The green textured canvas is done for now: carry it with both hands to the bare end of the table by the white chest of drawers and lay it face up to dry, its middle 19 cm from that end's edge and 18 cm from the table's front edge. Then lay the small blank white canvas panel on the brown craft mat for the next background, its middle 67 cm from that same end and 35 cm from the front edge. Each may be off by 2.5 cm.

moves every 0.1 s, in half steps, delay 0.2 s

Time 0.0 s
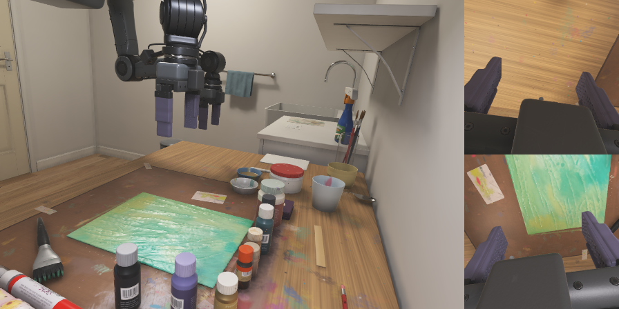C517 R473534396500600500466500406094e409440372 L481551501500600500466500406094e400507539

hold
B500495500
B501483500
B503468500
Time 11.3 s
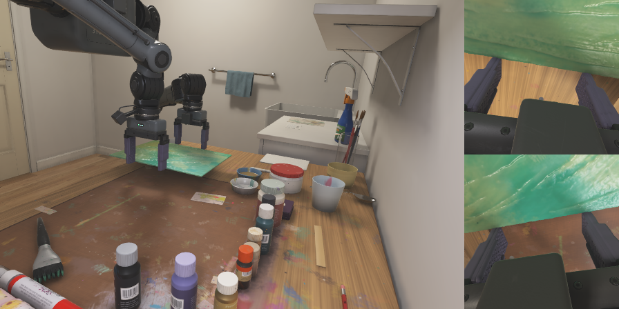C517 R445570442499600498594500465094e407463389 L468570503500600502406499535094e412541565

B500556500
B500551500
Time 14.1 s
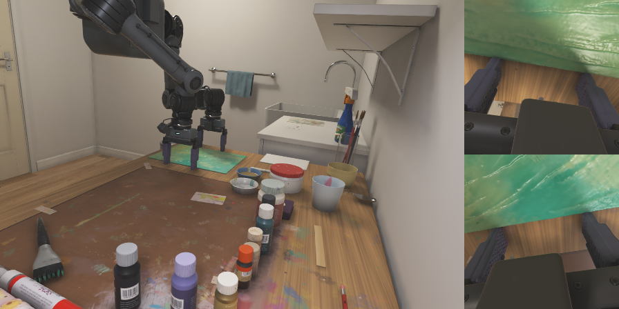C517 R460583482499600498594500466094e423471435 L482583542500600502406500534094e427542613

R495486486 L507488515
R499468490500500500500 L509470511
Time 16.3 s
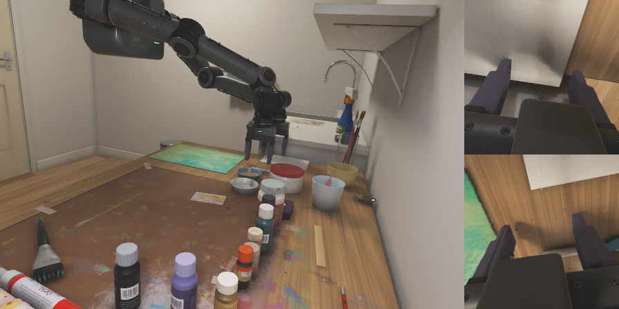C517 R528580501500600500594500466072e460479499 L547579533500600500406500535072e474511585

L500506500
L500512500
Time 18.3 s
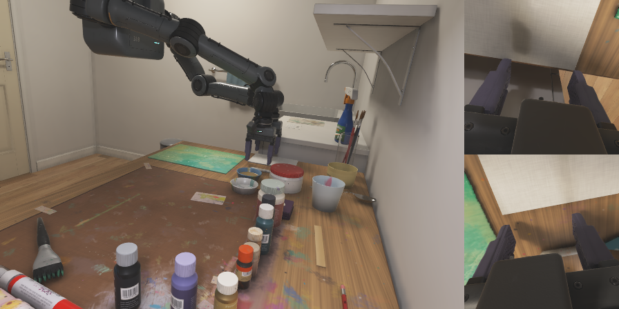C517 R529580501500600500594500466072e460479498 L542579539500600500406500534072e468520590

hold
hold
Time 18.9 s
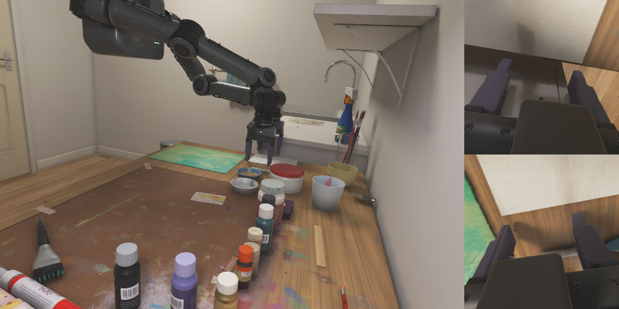C517 R529580500500600500594500466072e460480500 L543580540500600500406500534072e468520591

R504514502 L500514496
R502510504e498504504 L500510496
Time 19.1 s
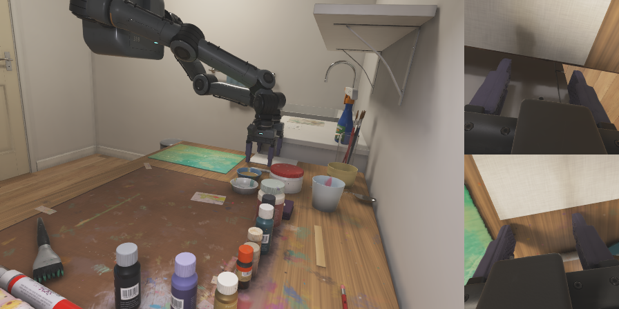C517 R529582501500600500594500466072e459482503 L543582540500600500406500534072e469519591

R503504508e500498500 L497504492
R505502512e499502508 L495502488
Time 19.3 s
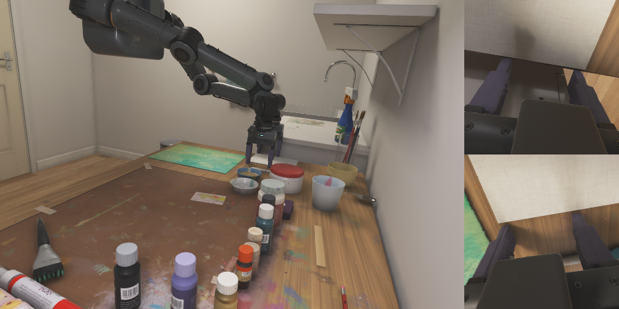C517 R530583501500600500594500466072e459484505 L543583539500600500406500534072e469519590

R503502512 L493502489
R501502512 L493502489
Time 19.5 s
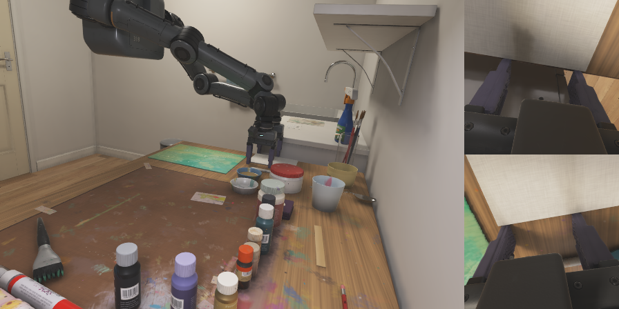C517 R530583502500600500594500466072e459484505 L543583538500600500406500534072e469519590

R501502514
hold
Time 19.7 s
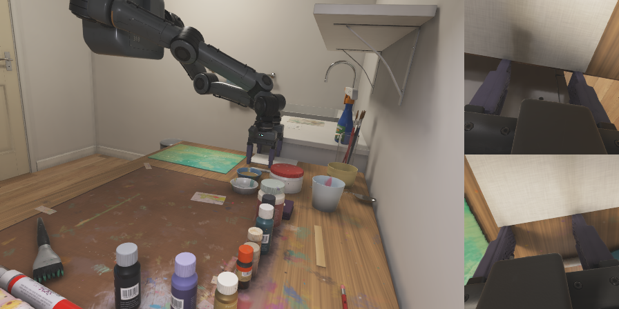C517 R530583502500600499594500466072e459484506 L543583538500600501406500533072e469518590

hold
R501492514 L493492489
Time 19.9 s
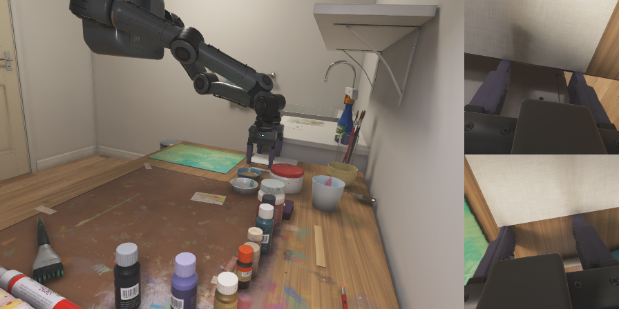C517 R530583502499600498594500467072e459484507 L543583538500600501406500533072e469518590

R499482512 L491480489
R491468511 L485464489
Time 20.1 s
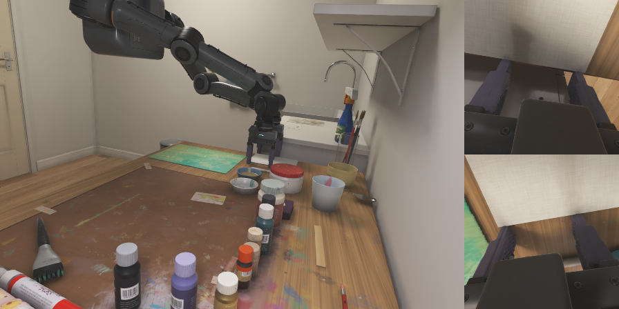C517 R530583502499600498594500466072e459484507 L543583538500600501406500533072e469518590

R483454511 L475452488
R463448513 L457452489
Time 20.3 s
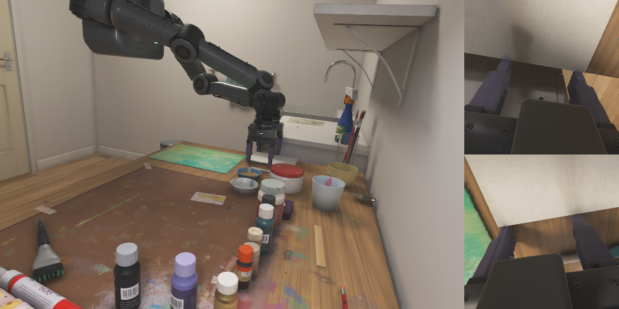C517 R529580502499600498594500466072e460479501 L542579538500600502406500534072e468519590

R443450515 L435456491
R429458516 L421466492
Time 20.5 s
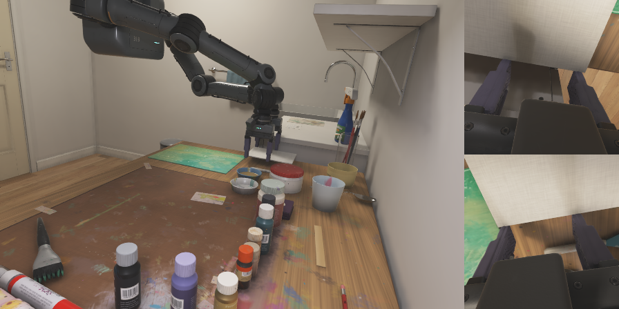C517 R525575502500600498594499466072e460473489 L538574538500600501406500534072e465522591

R423474516 L413480493
R431486516e472482432 L423490492
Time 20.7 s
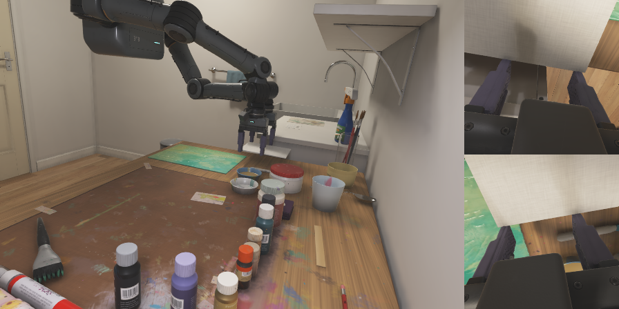C517 R517571502500600497594499466072e457468477 L530570538500600501406500534072e459527592

R451492516e481490457 L443496491
R475494516e490496479 L467498491
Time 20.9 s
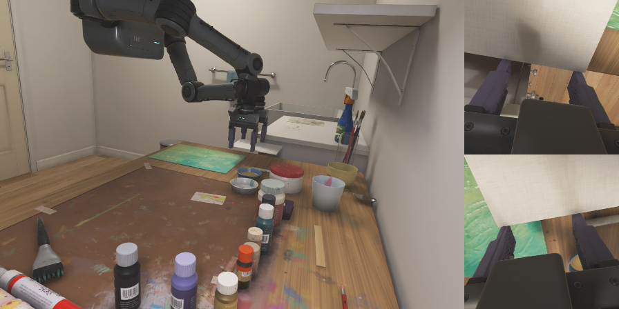C517 R510570502500600498594499466072e455467472 L523569539500600501406500534072e455529593

R493496515 L485496491
hold
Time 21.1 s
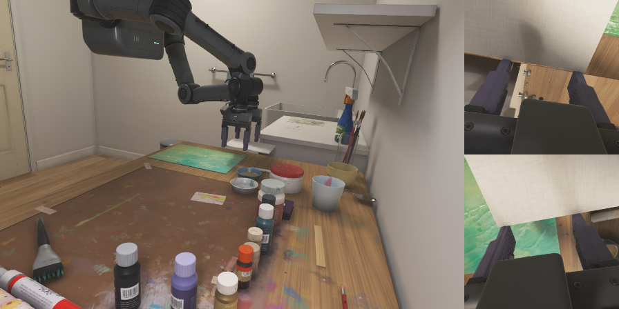C517 R505569502500600498594500466072e453466467 L518569539500600502406500534072e451532595

R505496514
hold
